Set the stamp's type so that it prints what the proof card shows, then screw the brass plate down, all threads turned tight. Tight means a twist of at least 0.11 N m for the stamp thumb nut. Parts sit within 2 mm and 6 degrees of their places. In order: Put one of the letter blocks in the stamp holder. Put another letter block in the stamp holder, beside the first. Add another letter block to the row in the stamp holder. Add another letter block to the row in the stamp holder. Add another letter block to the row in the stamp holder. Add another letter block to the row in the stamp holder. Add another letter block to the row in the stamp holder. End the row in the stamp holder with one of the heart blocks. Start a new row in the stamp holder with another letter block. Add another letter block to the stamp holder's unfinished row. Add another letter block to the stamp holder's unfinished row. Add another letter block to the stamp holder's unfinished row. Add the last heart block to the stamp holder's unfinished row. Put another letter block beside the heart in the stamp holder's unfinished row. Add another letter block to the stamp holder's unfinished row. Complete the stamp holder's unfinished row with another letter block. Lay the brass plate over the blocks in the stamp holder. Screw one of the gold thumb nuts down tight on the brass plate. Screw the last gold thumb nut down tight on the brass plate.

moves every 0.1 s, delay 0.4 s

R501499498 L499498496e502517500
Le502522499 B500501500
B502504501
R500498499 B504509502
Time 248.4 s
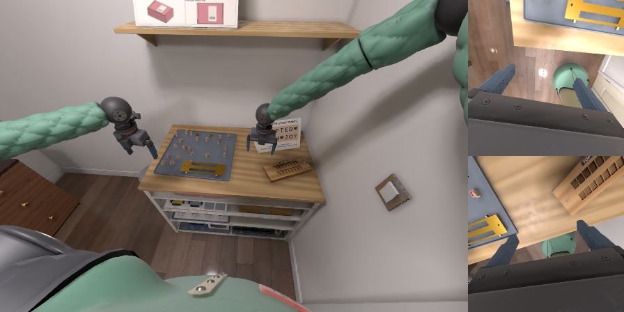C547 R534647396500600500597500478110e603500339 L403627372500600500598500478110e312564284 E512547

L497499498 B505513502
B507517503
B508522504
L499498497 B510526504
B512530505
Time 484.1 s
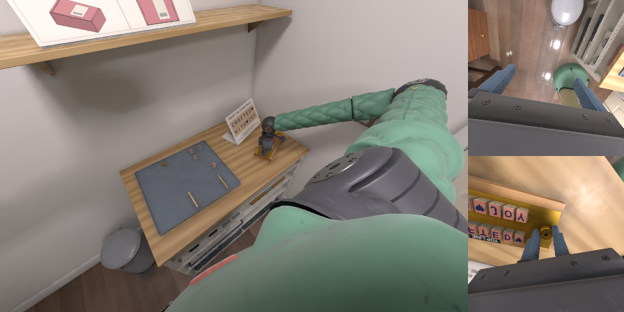C550 R547685417500600500497500400023e643566366 L328627247500600500579500562110e340568121 E462549

hold
R500499499500499500500
R499498499500494500500
R499498499500487500500
R500498499500479500500
R500498499500472500500
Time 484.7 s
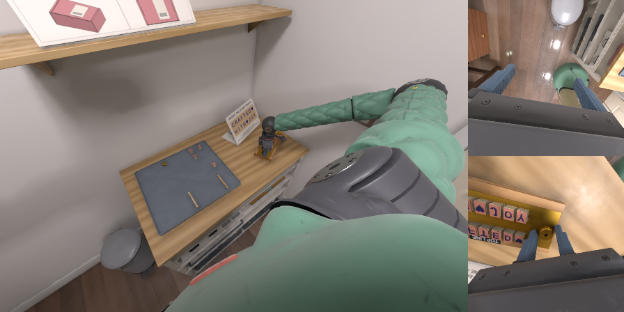C550 R547686416500600500497500400033e643566366 L328627247500600500579500562110e340568121 E462549

R500498499500461500500e497501503
R500499499500451500500
R500498500501447500500
R501499499500445500500
R501498499500446500500
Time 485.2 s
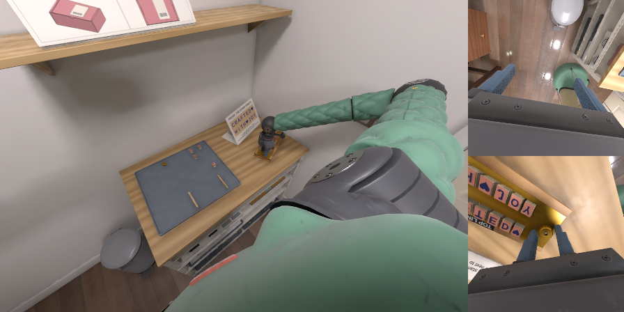C550 R547685416500600500534500406033e643566366 L328627247500600500579500562110e340568121 E462549

R500499499500445500500
R500499499500447500500
R501499499500447500500
R501498499500446500500
R500498499500446500500
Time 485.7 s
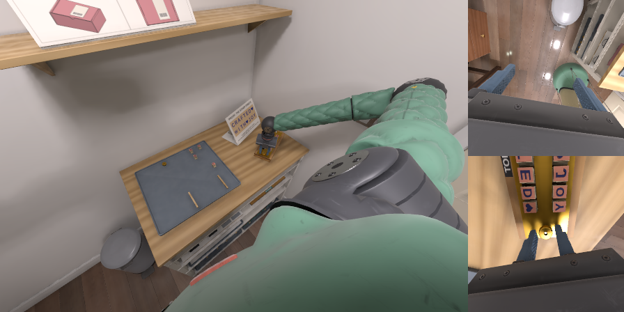C550 R547685416500600500598500479033e643565366 L328627247500600500579500562110e340568121 E462549

R500499500500445500500
R500499499500445500500
R501499499500447500500
R501498499500446500500
R500498499500445500500
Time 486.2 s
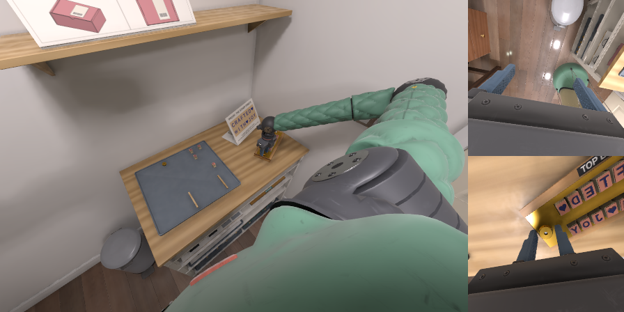C550 R547685416500600500569500573033e643565366 L328627247500600500579500562110e340568121 E462549

R500499499500445500500
R500499499500445500500
R501499499500446500500
R501498499500446500500
R501498499500446500500
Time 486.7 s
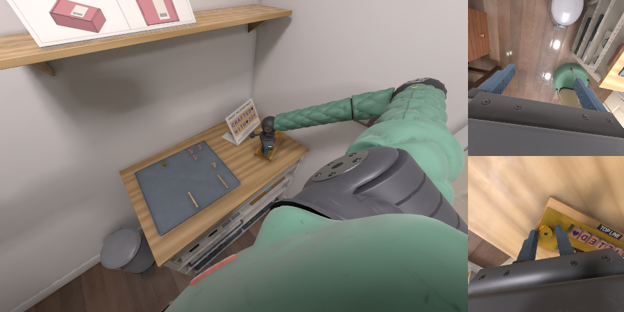C550 R547685416500600500474500597033e643565366 L328627247500600500579500562110e340568121 E462549

R500499499500446501500
R500499499500447501500
R500499500501446500500e498499503
R500498500501455500500
R500497500500465500484
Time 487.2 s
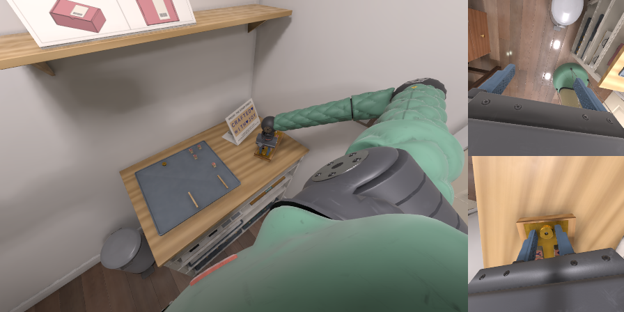C550 R547685416500600500404500528033e643565366 L328627247500600500579500562110e340568121 E462549

R501499498500481500500
hold
R500498499500499500500
R500498500500501500500
R500498500500511500500
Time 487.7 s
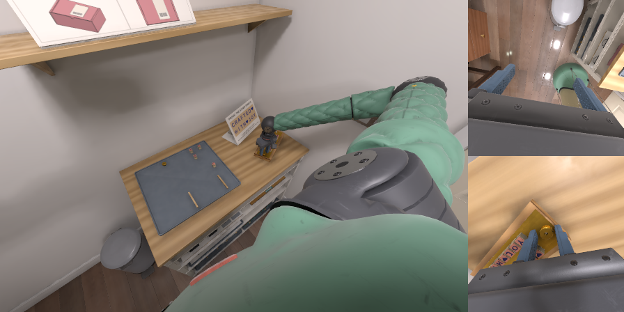C550 R547685416500600500413500450033e642564367 L328627247500600500579500562110e340568121 E462549

R500498500500523500493
R500498500500536500504
R500498500500548500500
R501499500501554500500
R501499499501554500500
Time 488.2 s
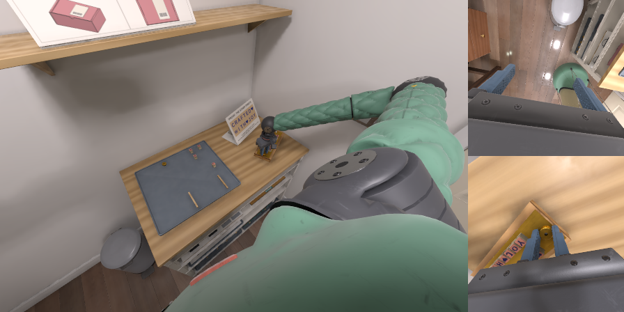C550 R547685416500600500409500458024e642564367 L328627247500600500579500562110e340568121 E462549

R501499499500554500500
R501499499500555500500
R501499499500554500500
R501499499500554500500
R501499499500554500500
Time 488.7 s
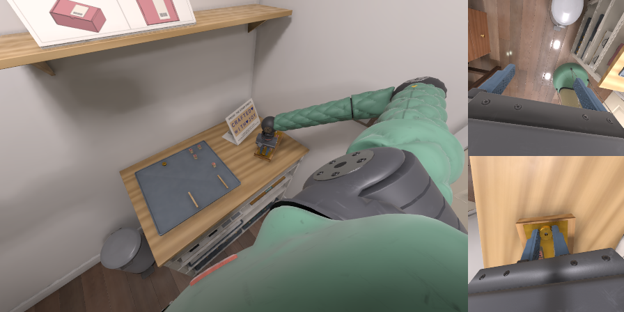C550 R547685417500600500412500547024e643565367 L328627247500600500579500562110e340568121 E462549

R501499499500554500500
R501499499500556500500
R501499499500555500500
R501499499500554500500
R501499499500554500500
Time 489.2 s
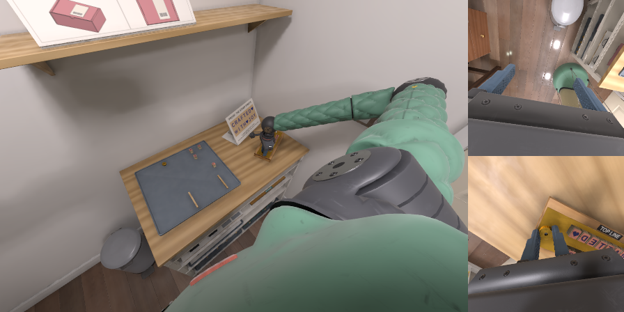C550 R547685417500600500495500600024e643565366 L328627247500600500579500562110e340568121 E462549

R501499499500554500500
R501499498500554500500
R501499498500555500500
R501499498499555500500
R501499498499554500500
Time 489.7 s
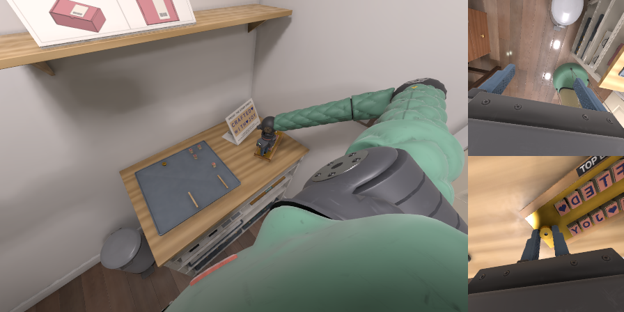C550 R546685417500600500583500555024e643565366 L328627247500600500579500562110e340568121 E462549

R501499498500554500500
R501499498500555500500e497501503
R501499498500555500500
R501499499500555500500
R501499499500553500500
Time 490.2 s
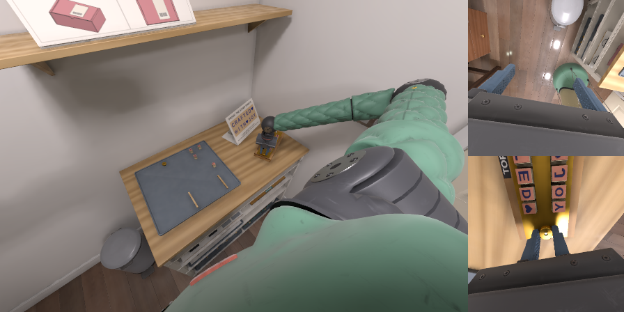C550 R547686417500600500590500457024e643566366 L328627247500600500579500562110e340568121 E462549

R501499499500544500500
R501499499500533500500
R501499499500518500500
R501499499500506500500
hold
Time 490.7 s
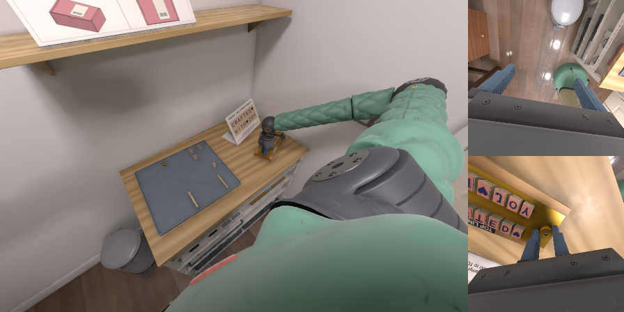C550 R547685417500600500512500401024e643565366 L328627247500600500579500562110e340568121 E462549

hold
R501499499500500500510
hold
hold
hold
R500498499500497500500
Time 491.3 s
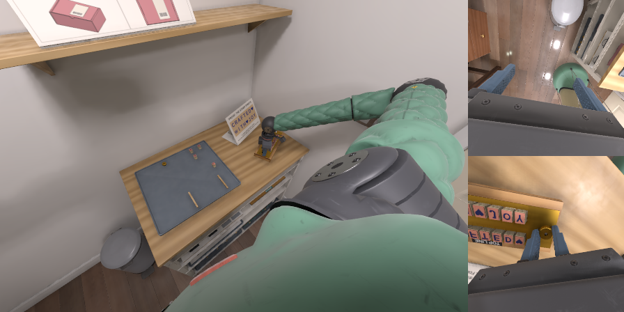C550 R547685417500600500489500401024e643565366 L328627247500600500579500562110e340568121 E462549

R500498499500491500500
R500498499500483500500
R500498499500477500500
R500498499500468500500
R500498499500456500500
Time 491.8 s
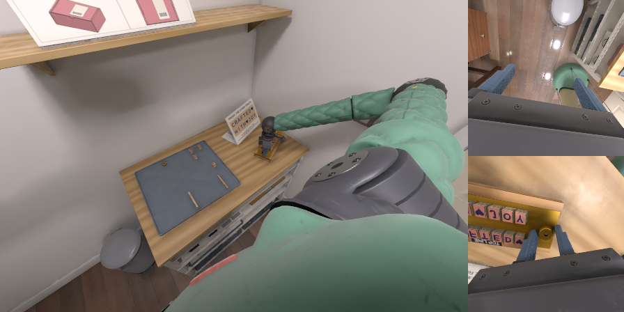C550 R547685416500600500493500400034e643565366 L328627247500600500579500562110e340568121 E462549

R500499499500448500500
R500499499500444500500
R501498499500445500500
R501498499500445500500
R500499499500445500500
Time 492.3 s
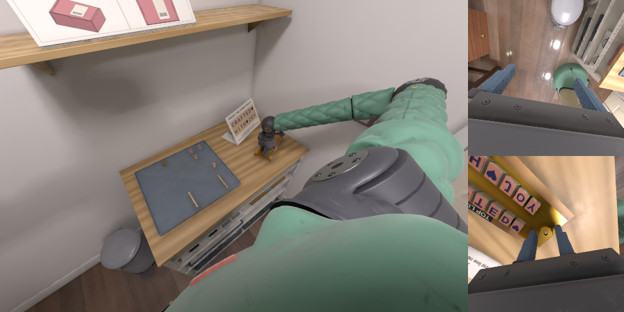C550 R547685416500600500552500415034e643565366 L328627247500600500579500562110e340568121 E462549

R500499499500445500500
R501499500500446500500
R501498500500445500500
R500498499500445500500
R500498499500444500500
